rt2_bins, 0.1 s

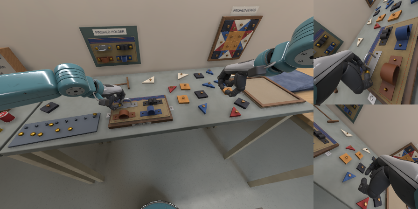R 473 -309 132, 0 0 -100, 100 0 0, 4, tips 18 33 107, 18 61 108, 6 44 74. L 565 110 29, 0 0 -100, -86 50 0, 3, tips 18 -34 106, 19 -58 108, 6 -44 66. Base. Head -9 46. Camera 206 -12 380, 69 -11 -72, -15 -99 0

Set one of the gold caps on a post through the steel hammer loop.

0 128 128 128 128 128 128 244 128 128 128 128 128 128 128 128 128 128 128 128 128 128 128 242 128 128 128 128 128 128 128 128 128 128 128 128 128 128
